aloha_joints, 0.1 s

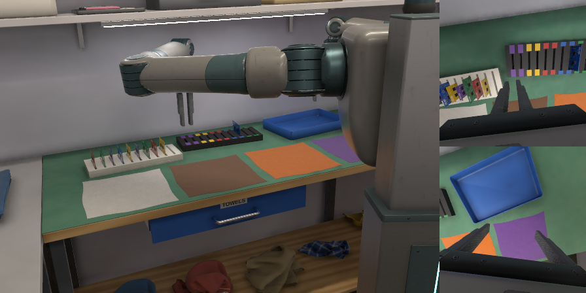R joints 91 8 -83 74 -91 97 -114, 668 29 160, 0 0 -100, 0 -100 0, 128. L joints 78 75 -73 93 87 -95 42, 548 577 114, 0 0 -100, 42 -91 0, 19. Torso joints 653. Base. Camera -877 389 534, 94 5 -34, 4 -100 -4
[1.359, 1.303, -1.279, 1.618, 1.516, -1.652, 0.739, 0.15, 1.585, 0.136, -1.443, 1.290, -1.595, 1.699, -1.988, 1.00, 0.653, 0.000, 0.000, 0.000]

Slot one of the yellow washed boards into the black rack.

[1.331, 1.404, -1.269, 1.600, 1.530, -1.633, 0.651, 0.15, 1.585, 0.136, -1.443, 1.289, -1.595, 1.699, -1.989, 1.00, 0.653, 0.000, 0.000, 0.000]
